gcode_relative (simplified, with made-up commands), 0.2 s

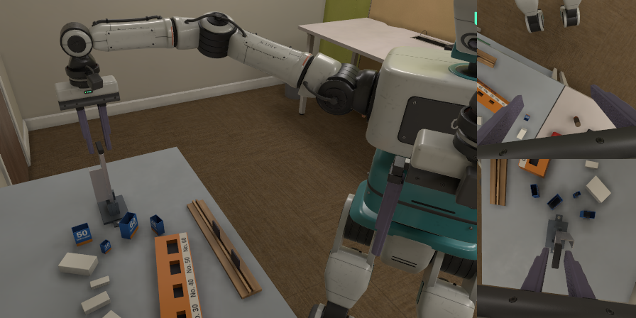R 290 -754 959, 0 0 -100, 81 -59 0, 30. L 441 -19 1079, 0 0 -100, 0 100 0, 128. Base. Camera 839 -104 1438, -75 -37 -55, -45 89 2

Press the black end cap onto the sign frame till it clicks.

T1 G91 G1 X-0.2 Y0.0 Z5.2
